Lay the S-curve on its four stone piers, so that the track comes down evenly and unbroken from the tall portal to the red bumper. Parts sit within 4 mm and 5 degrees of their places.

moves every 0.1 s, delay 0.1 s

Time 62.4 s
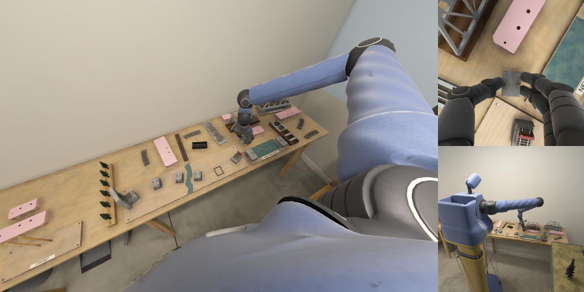C553 R542694410511596524580505441030t500474676i515526678m485526678e623552372 E479552

R475466473511479512500e548501465
R469476468510478510500
R463483466508476505500
R459490463505475501500e501503501
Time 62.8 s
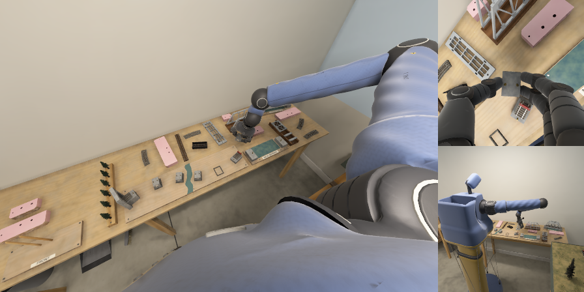C553 R531679401487592537592525469030t500474676i515526678m485526678e640551361 E479552

R458495462504475498500t500519493i500484495m500484495e488501509
R459500462502476495500e475501519
R460504461500477492500e458498530
R460509463498478488500e444505535
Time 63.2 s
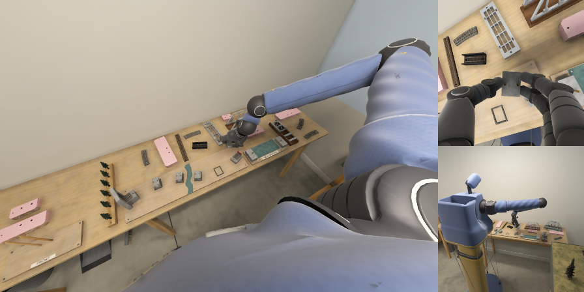C553 R514677385476590536597523505030t500474676i515526678m485526678e633551366 E479552

R461515465497480486500e438522535
R465524470497483486500e438533530
R475535476498486488500
R484533486499489493500
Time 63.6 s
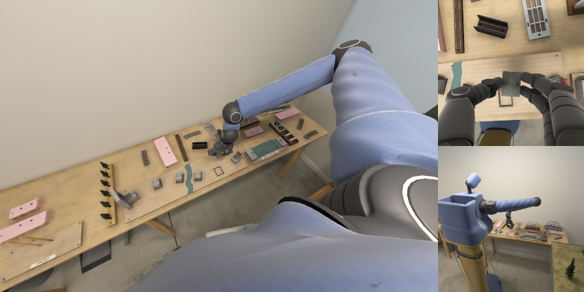C553 R499685371484595527594506534030t500474676i515526678m485526678e606558381 E479552

R493526492500493497500
R499516496500497499500
hold
hold
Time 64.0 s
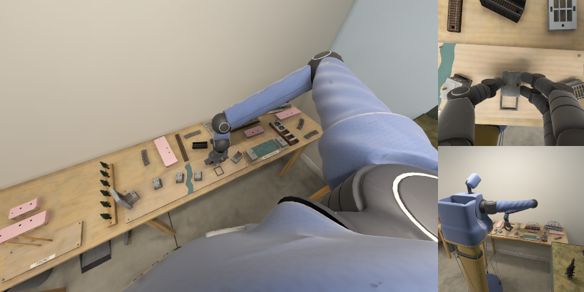C553 R495697367488596524590500544030t500474676i515526678m485526678e596567384 E479552

hold
hold
R501500494
R504502488
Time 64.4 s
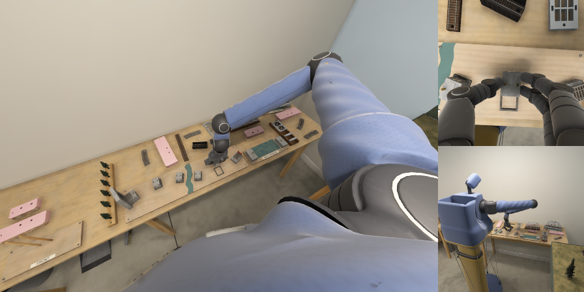C553 R494697367488596524590500544030t500474676i515526678m485526678e596567384 E479552

R508505481
R509507477
R508506478500499499500
R506505483e501504499
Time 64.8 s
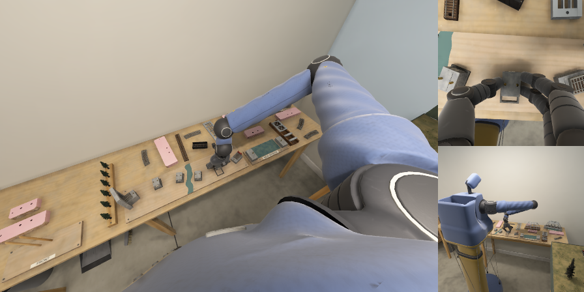C553 R498699360488596524590500544030t500474676i515526678m485526678e597570384 E479552

R503505489
R501505495
R500504498
R500503499
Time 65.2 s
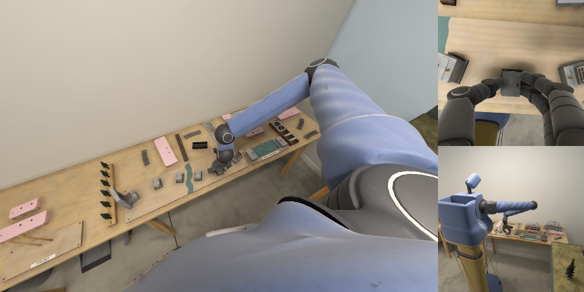C553 R499702356489596524589500545030t500474676i515526678m485526678e596572384 E479552

R499501499
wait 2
Rt500509497i500492498m500492498
R499499499t500499500i500499500m500499500
Rt500498500i500501500m500501500
R499498499t500498500i500503500m500503500
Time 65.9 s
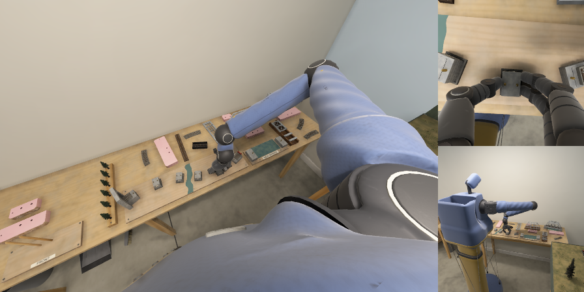C553 R499703356489596524589500545033t500472676i515527678m485527678e596573384 E479552

R499494499t500497500i500504500m500504500
R499488499t500492500i500508500m500508500
R499477499t500486500i500513500m500513500
R498468501500502501500
R494467508499508504500
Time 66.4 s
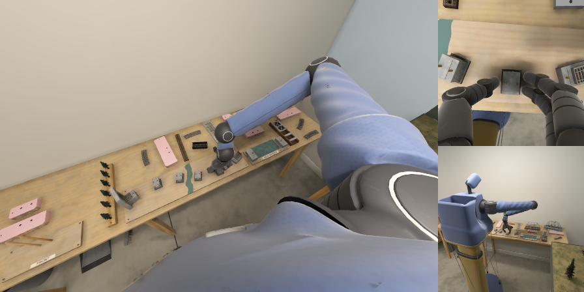C553 R499698356488596524589500545049t500464676i515535678m485535678e597570384 E479552

R490471514497514508500e524483493
R487479521496519513500e536492486
R486487524496522516500e543503482
R486493524496523518500e544510479
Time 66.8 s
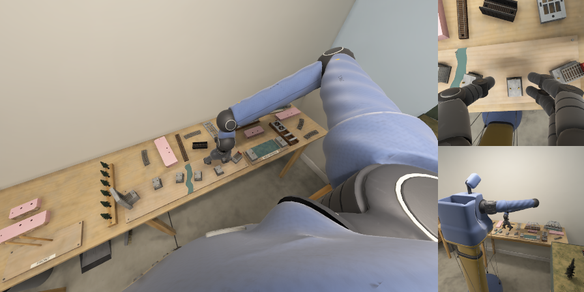C553 R496687362482596523596512527063t500457676i515542678m485542678e605563382 E479552

R486496523495523518500e539513479
R485498523494524516500
R485499522493525515500
R485499522491525513500
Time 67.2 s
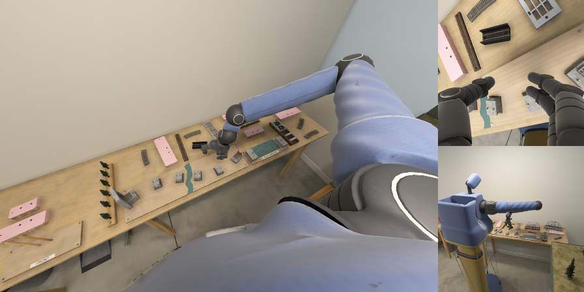C553 R489684373468591525593535491063t500457676i515542678m485542678e617566376 E479552

R486499522489525511500
R486499522488525510500
R486499521488525509500
R486500521487525508500e495504502
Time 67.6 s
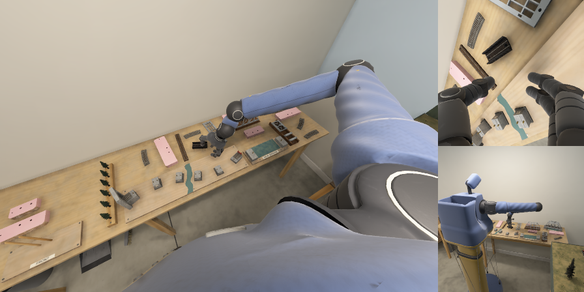C553 R483684383462589524576545452063t500457676i515542678m485542678e618570374 E479552

R485499522485524507500e490502504
R485499523484523505500e484499507
R485500523482523502500e482502509
R484500524481522501500e477503510
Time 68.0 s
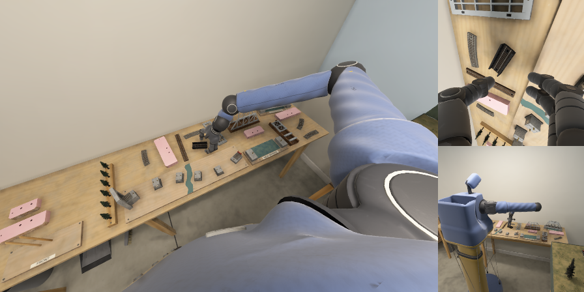C553 R477686393462590518548537420063t500457676i515542678m485542678e613571377 E479552

R484502525481521500500e474503511
R484504525482519499500
R485507523484517499500
R490511515489512499500
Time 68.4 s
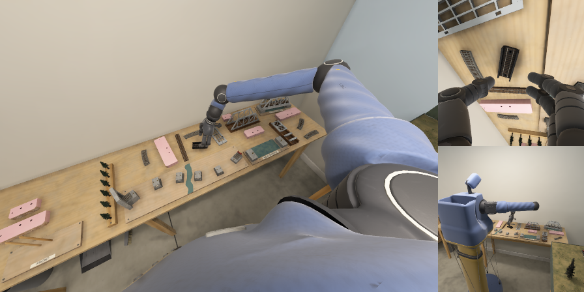C553 R471687403465594504519511403063t500457676i515542678m485542678e603572381 E479552

R494512507495507500500
R498507502499503500500
R500501499500501500500
hold
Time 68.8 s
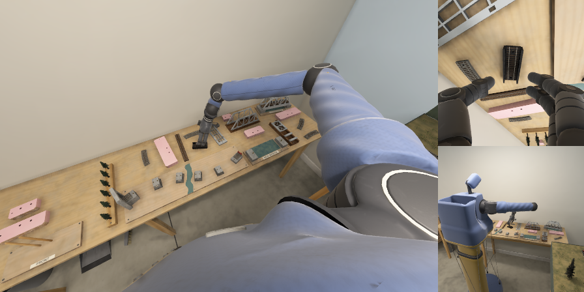C553 R468692408465594498507500400063t500457676i515542678m485542678e598575382 E479552

hold
R498508499
R497519499
R496528498
